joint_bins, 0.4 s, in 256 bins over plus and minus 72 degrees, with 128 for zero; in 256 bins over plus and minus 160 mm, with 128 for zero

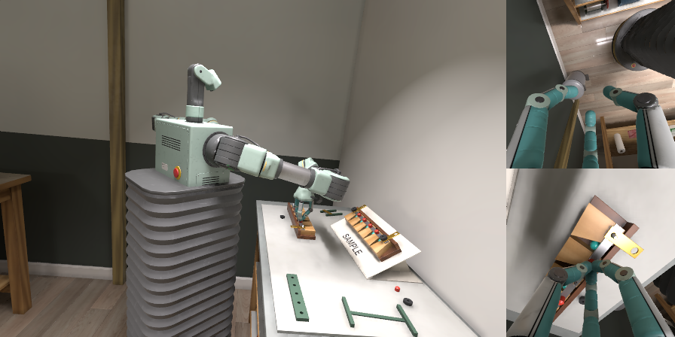R joints 72 40 -79 102 -140 111 62, 492 -193 77, 2 1 -100, -80 60 -1, 0, tips 0 -6 147, 8 5 147, -7 5 147. L joints 109 78 -104 126 -121 111 -101, 354 384 198, 0 0 -100, -39 -92 0, 44, tips 0 30 147, 26 -15 147, -26 -15 147. Torso joints 434. Base. Camera -508 -913 547, 66 72 -21, 74 -66 9

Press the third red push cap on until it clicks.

126 127 128 126 127 126 128 0 128 131 126 125 127 126 131 126 126 128 127 128 127 128 128 128 79 128 128 128 128 128 128 128 128 128 128 128 128 128
